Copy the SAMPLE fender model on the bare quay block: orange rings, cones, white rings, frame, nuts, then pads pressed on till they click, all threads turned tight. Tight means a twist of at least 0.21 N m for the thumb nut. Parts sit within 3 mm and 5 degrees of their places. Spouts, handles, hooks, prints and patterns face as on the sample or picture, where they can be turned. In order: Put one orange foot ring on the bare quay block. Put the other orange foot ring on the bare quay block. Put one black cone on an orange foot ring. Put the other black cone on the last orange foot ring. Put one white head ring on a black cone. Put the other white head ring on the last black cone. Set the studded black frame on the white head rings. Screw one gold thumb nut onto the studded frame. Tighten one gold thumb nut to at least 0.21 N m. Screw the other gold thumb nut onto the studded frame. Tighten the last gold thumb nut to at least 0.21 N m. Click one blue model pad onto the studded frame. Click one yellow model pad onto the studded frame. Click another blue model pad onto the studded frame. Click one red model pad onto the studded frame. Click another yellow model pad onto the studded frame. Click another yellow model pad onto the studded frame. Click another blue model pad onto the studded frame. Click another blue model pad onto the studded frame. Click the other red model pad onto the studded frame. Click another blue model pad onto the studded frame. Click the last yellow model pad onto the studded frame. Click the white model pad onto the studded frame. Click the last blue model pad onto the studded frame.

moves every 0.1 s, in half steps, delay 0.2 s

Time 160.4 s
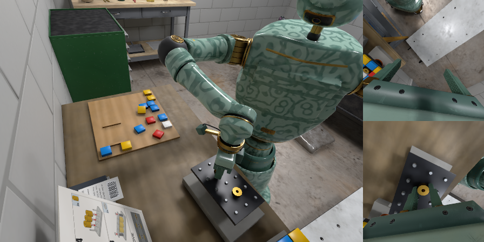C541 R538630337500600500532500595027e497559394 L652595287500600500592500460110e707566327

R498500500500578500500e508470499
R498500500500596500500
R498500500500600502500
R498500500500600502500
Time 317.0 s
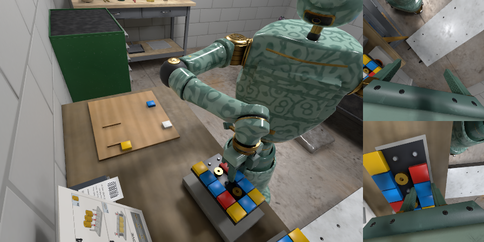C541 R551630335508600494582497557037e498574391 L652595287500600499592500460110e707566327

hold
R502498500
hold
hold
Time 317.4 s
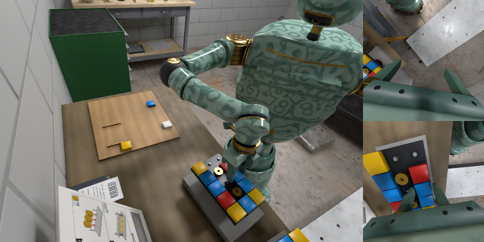C541 R551630335508600494582497557045e498574391 L652595287500600500592500460110e707566327

hold
R500488502
R500478502
R500482500507500509500
R500492498512500515500
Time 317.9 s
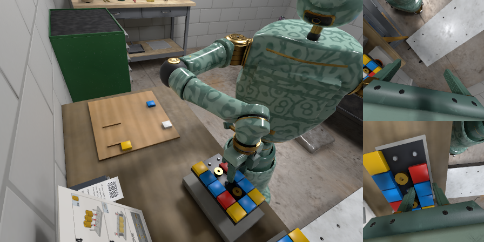C541 R551627335508600494582497557045e498573391 L652595287500600500592500460110e707566327

R502496496509500511500
R500498500
R498498502500500502500
R500500502
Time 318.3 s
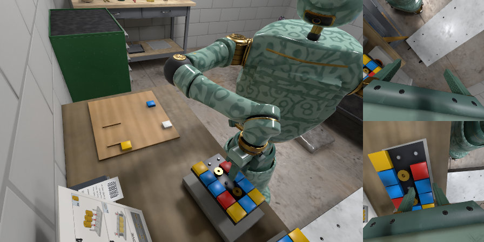C541 R551626334500600500582500557045e502569387 L652595287500600500592500460110e707566327

hold
R502500502500500500468
hold
hold
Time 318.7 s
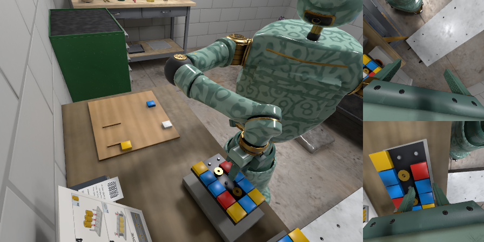C541 R551627334500600500582500557045e502569387 L652595287500600500592500460110e707566327

hold
R500500500
R500506500
R500512502
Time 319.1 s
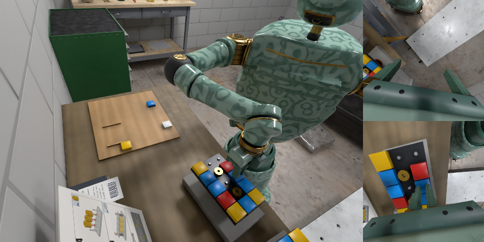C541 R551627334500600500582500557013e502569387 L652595287500600500592500460110e707566327

R500510502
hold
hold
R500510500
R500516500
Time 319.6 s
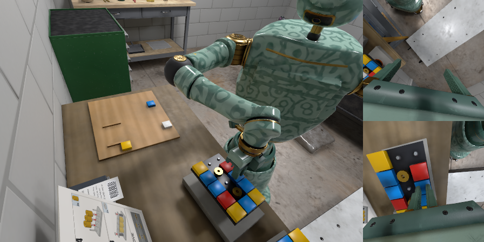C541 R551628334500600500582500557013e502570387 L652595287500600499592500460110e707566327

R500522502
R500526502
R500526502
hold
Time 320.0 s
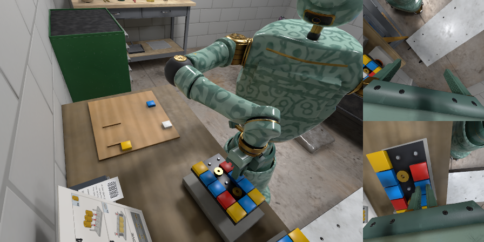C541 R551628334500600499582501557013e502570387 L652595287500600499592500460110e707566327

hold
R500510502
R498492502
R485466508
R468444518
R440454531500504498500e461482546
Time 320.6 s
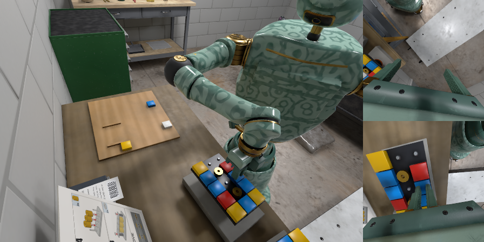C541 R550627334500600500582500557013e501568388 L652595286500600500592500460110e707567327

R413478540500506498537
R400498545500506500500
R400510547500506502500
R404516546502506500500
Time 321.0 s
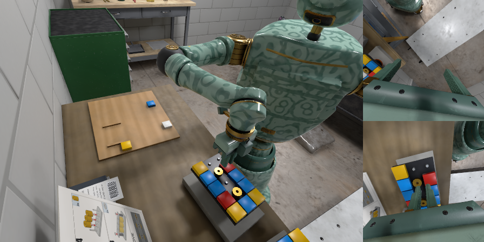C541 R533620343500600500584500554049e491567401 L652595287500600500592500460110e707566327

R404520546502506500500
R402522545500508500500
R402522545500508500500
R402522545500506500500
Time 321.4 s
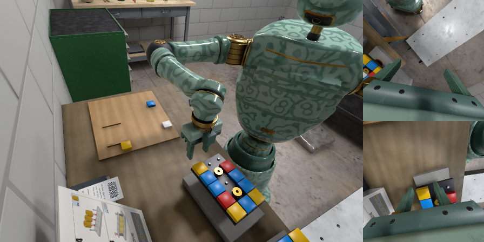C541 R515623351500600500586500551050e483570418 L652595287500600500592500460110e707566327

R402524545500506502500
R404522546500508502500
R404522546500508500500
R404522546500506500500
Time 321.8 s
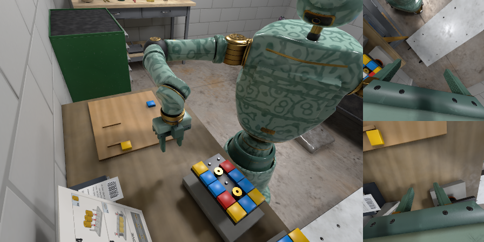C541 R491629362500600500589500545050e479573433 L652595287500600500592500460110e707566327

R404522546500506502500
R404524546500508502500
R406526544500508500500
R417528537
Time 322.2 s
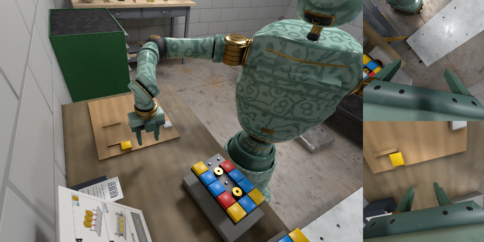C541 R473633371500600500591500542050e479575444 L652595287500600500592500460110e707566327

R432532533500502502500
R457530521
R479526512
R492514503
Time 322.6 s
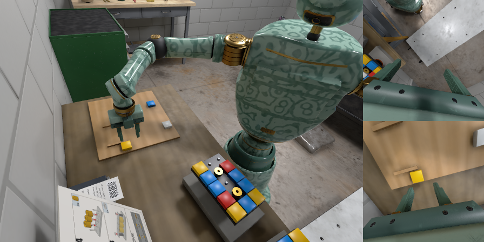C541 R456640379500600500592500539050e479577447 L652595287500600499592500460110e707566327

hold
hold
hold
hold
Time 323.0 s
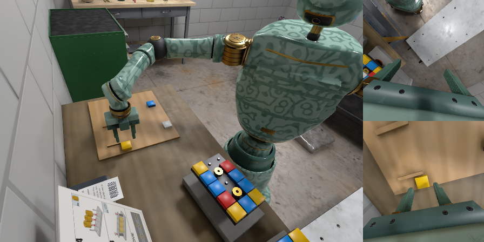C541 R455642380500600500592500539050e479577447 L652595287500600499592500460110e707566327

hold
R502500500
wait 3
R498512500
R496526500
R496534500
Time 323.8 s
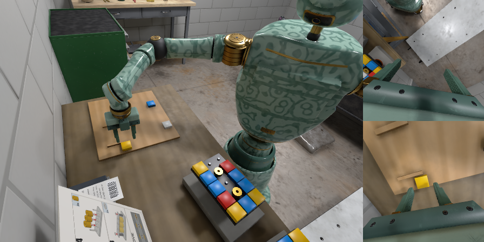C541 R455643380500600500592500539050e479578446 L652595287500600499592500460110e707566327

R498536500
R498532502
R500526502
hold
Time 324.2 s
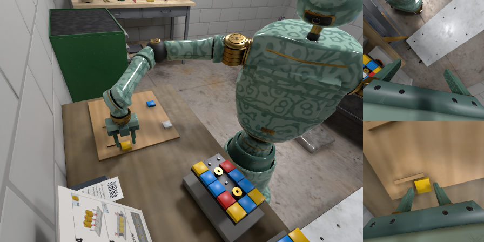C541 R454651380500600500592500539050e479580445 L652595287500600500592500460110e707566327

R500504500
hold
R502498502500502500460
R502498502500502500460
R500498500500500500460
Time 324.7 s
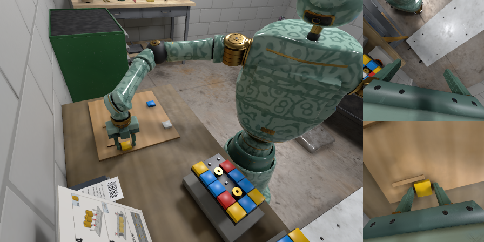C541 R454653380500600500592500539050e479581445 L652595287500600499592500460110e707566327

R500500500
hold
hold
R500482502
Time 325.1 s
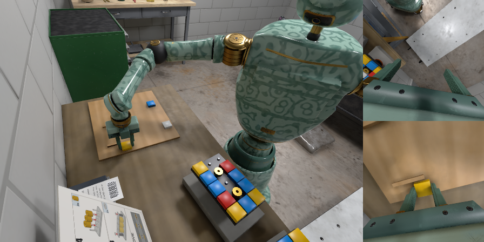C541 R454653380500600500592500538037e479581445 L652595287500600500592500460110e707566327

R504464500
R517446494
R536436488500498500500
R565438477500496498500e498478498
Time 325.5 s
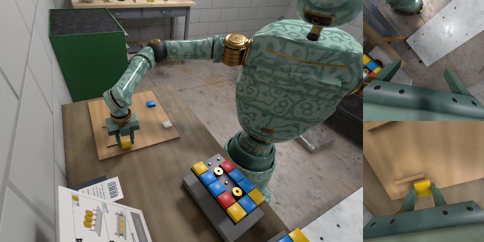C541 R456644379500600500592501538037e479579446 L652595287500600500592500460110e707566327

R586450469500494498500
R597460465502494500500
R603466463502494500500
R603468461500492498500
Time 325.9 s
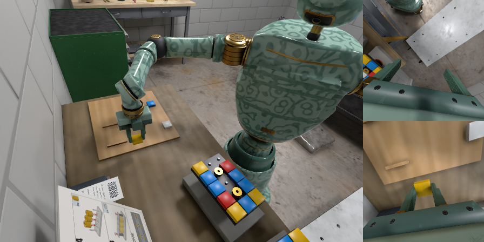C541 R472635373499600500591500542037e479575444 L652595287500600500592500460110e707566327

R603468461500492498500
R603468463500494500500
R603470463500494500500
R603470463500492498500
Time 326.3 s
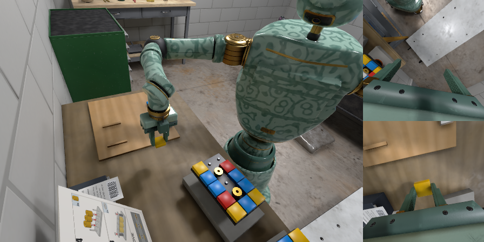C541 R494628364499600500589501546037e479574434 L652595287500600500592500460110e707566327

R601468463500492498500
R603468463500492500500
R603470463500494500500
R603476463500494498500
